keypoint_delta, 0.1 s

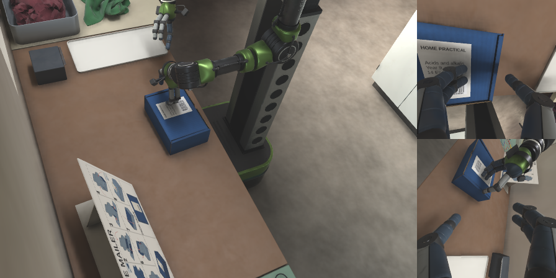R -30 1032 1168, -8 53 -85, -34 -81 -47, 92, tips 0 -55 146, 12 54 147, -12 54 147. L -4 1119 995, -14 97 19, -47 -24 85, 67, tips 0 42 146, 12 -41 146, -12 -41 146. Base. Camera 1223, 11 81 58, 99 -14 0

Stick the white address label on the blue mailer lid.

R500500500501504502498497498t500500500i500500500m500500500 L492492496501499498497498505t500500499i500500500m500501501 B500500500
